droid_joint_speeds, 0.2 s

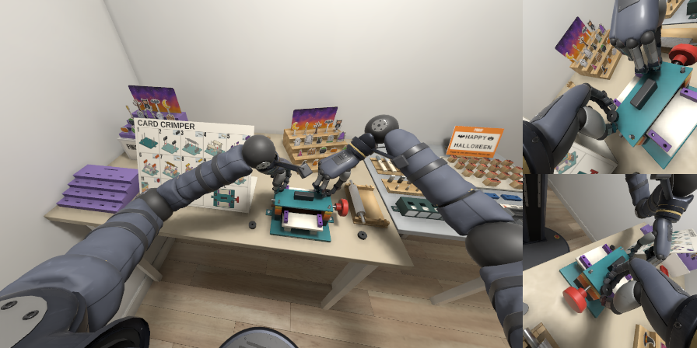R joints 73 26 -59 73 104 -96 -71, 545 -90 112, 1 1 -100, -47 88 0, 20, tips 16 28 124, 24 63 125, 6 63 125, -9 40 59, -21 39 53. L joints 59 26 -53 114 40 -96 48, 528 58 112, 0 -1 -100, -96 27 0, 21, tips 11 -28 125, 24 -64 125, 7 -64 126, -10 -41 60, -22 -40 55. Torso joints 653. Base. Camera 131 21 522, 72 18 -67, 25 -97 0

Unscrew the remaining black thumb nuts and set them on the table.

[0.00, -0.03, 0.01, -0.03, 0.01, -0.06, -0.03, 0.75, -0.001, -0.015, 0.000, 0.001, 0.017, -0.001, 0.000, 0.020, -0.001, 0.000, 0.000, 0.000, 0.000, 0.000, 0.000, 0.01, -0.02, -0.01, 0.02, -0.04, -0.06, 0.08, 0.73, -0.001, 0.016, 0.000, 0.001, -0.014, -0.001, 0.000, -0.018, 0.000, 0.000, 0.000, 0.000, 0.000, 0.000, 0.000, 0.000, 0.000, 0.000, 0.00]
